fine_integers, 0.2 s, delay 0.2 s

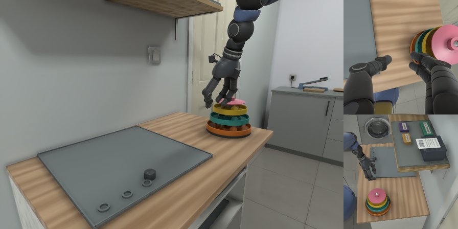R 645 -181 1014, 38 -8 -92, -2 -100 8, 46, tips 0 -35 177, 15 33 178, -15 34 179. Base. Camera 149 389 1167, 78 -57 -27, -59 -81 0
64461,-18129,101400,29972,5,5992,4566,0,-3463,17652,1517,3348,17787,-1517,3358,17861,0,0,0

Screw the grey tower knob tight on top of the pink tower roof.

62513,-8533,98724,30609,-567,4085,4573,0,-3473,17648,1517,3310,17790,-1517,3339,17864,2,9,6
